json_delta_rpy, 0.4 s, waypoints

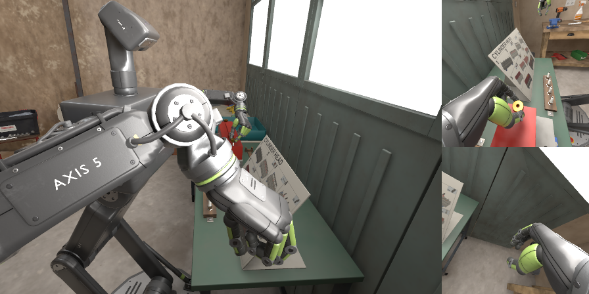R 412 -325 1136, -1 0 -100, 100 1 -1, 25, tips 15 27 124, 24 67 126, 6 67 125, -10 40 66, -21 39 60. L 290 404 1020, -33 -38 -87, -72 70 -3, 12, tips 15 -26 124, 15 -61 125, 7 -45 62, -10 -43 56, -22 -42 51. Base. Camera 400 -566 1403, -16 90 -40, 98 19 3

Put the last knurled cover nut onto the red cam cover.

{"right": {"position": {"x": -0.2, "y": 0.1, "z": 0.1}, "rotation": {"roll": 0.0, "pitch": 0.0, "yaw": 0.3}, "thumb": {"thumb_x": 0.0, "thumb_y": 0.1, "thumb_z": 0.0}, "index": {"index_x": 0.1, "index_y": 0.4, "index_z": 0.0}, "middle": {"middle_x": 0.0, "middle_y": 0.5, "middle_z": 0.0}, "ring": {"ring_x": -0.1, "ring_y": 0.0, "ring_z": -0.2}, "little": {"little_x": 0.3, "little_y": 0.0, "little_z": 0.1}}, "left": {"position": {"x": 0.3, "y": 0.1, "z": -7.6}, "rotation": {"roll": 0.1, "pitch": -0.4, "yaw": 0.0}, "grip": 0.00, "thumb": {"thumb_x": 0.6, "thumb_y": -15.4, "thumb_z": -3.8}, "index": {"index_x": 2.0, "index_y": 14.8, "index_z": -5.0}, "middle": {"middle_x": 0.0, "middle_y": -0.1, "middle_z": 0.0}, "ring": {"ring_x": -0.1, "ring_y": -0.3, "ring_z": -0.2}, "little": {"little_x": 0.7, "little_y": 1.0, "little_z": 0.9}}, "base": {"forward": 0.0, "left": 0.1, "turn_left": 0.0}}
